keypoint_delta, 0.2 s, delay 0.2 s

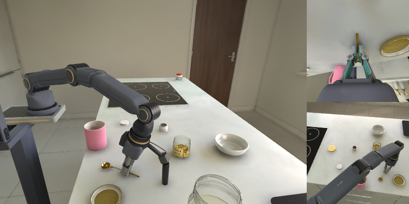R -80 413 462, -31 94 11, -33 0 -95, 4. Camera 1340, 1 36 93, 100 -2 0

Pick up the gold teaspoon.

R501490500498500497501500506
